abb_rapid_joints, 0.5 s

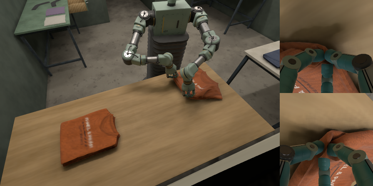R joints 66 30 -85 115 -125 82 134, 382 -3 50, -11 41 -91, -23 87 42, 4, tips 0 -12 145, 2 4 146, -13 3 142. L joints 86 2 -108 59 -128 99 -44, 603 55 50, 11 26 -96, 29 -93 -22, 2, tips 0 5 145, 6 -7 147, -12 -5 143. Torso joints 370. Base. Camera 1174 -368 893, -61 5 -79, 11 99 -2
T_ROB_R: MoveAbsJ [66.3,29.9,-84.8,114.7,-125.5,81.6,133.6], vmax, fine, tool0;
T_ROB_R: g_MoveTo 3.8;
T_ROB_R: Set_thumb [0.0,-11.9,144.7];
T_ROB_R: Set_index [1.9,4.3,146.2];
T_ROB_R: Set_middle [-12.6,3.2,142.5];
T_ROB_L: MoveAbsJ [85.8,1.9,-107.7,58.9,-128.0,98.5,-44.3], vmax, fine, tool0;
T_ROB_L: g_MoveTo 2.5;
T_ROB_L: Set_thumb [0.0,5.4,144.8];
T_ROB_L: Set_index [5.9,-6.9,146.5];
T_ROB_L: Set_middle [-12.1,-5.4,142.7];
Set_torso [369.7];
Set_base [0.0,0.0,0.0];

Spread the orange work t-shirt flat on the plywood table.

T_ROB_R: MoveAbsJ [66.1,33.1,-86.5,113.9,-126.1,81.7,130.2], vmax, fine, tool0;
T_ROB_R: g_MoveTo 25.9;
T_ROB_R: Set_thumb [0.0,12.6,128.5];
T_ROB_R: Set_index [-29.3,-17.0,113.5];
T_ROB_R: Set_middle [14.9,-8.7,121.3];
T_ROB_L: MoveAbsJ [83.1,-3.3,-107.9,52.6,-129.9,95.3,-42.3], vmax, fine, tool0;
T_ROB_L: g_MoveTo 28.6;
T_ROB_L: Set_thumb [0.0,-19.4,126.0];
T_ROB_L: Set_index [-27.2,16.0,113.3];
T_ROB_L: Set_middle [14.3,8.3,122.0];
Set_base [-0.1,0.2,0.0];
